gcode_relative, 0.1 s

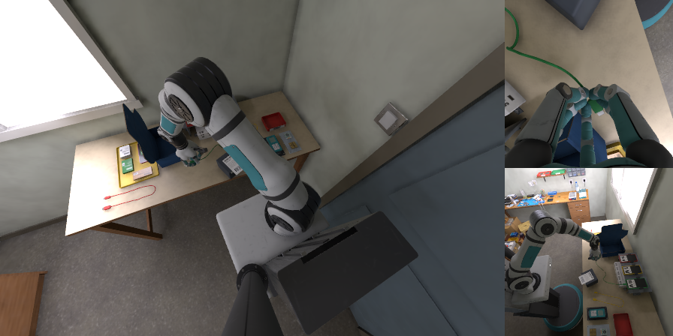R 537 229 921, -1 -11 -99, 1 99 -11, 17, tips 0 -12 145, 10 -3 144, 15 12 146, -14 11 146, -11 -3 144. Base. Camera 0 160 1693, 41 -21 -89, -44 -90 0

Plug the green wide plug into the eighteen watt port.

G91 G1 X8.0 Y-6.3 Z1.6 A0.0 B0.0 C-4.6 S2.0
